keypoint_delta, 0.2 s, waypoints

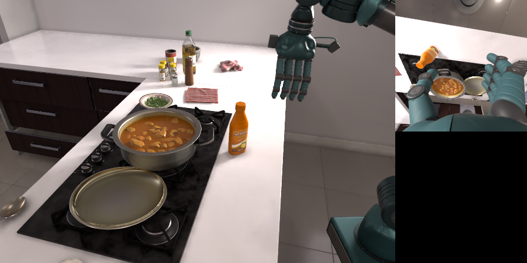R 244 343 773, -8 100 3, -10 2 -99, 101, tips 0 -62 145, 35 57 146, 12 57 146, -12 57 146, -35 57 146. Camera 745, 0 54 84, 100 0 0

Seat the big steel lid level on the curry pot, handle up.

R473528487491499488469497524t500507499i500489500m500489500r500489500l500489500
